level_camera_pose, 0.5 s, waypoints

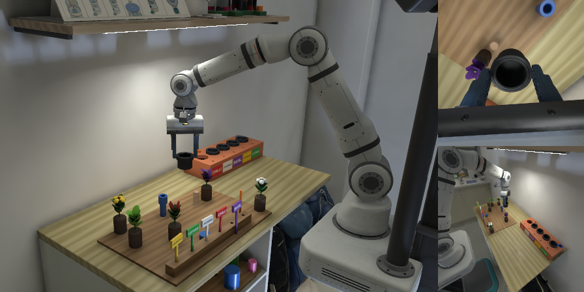R -91 480 1211, 1 100 -1, -99 1 -12, 55. Base. Camera 665, 1 35 94, 100 -3 0
R477620553501600499401501488055 B500500500

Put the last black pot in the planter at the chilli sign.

R486628602501600500400501497051
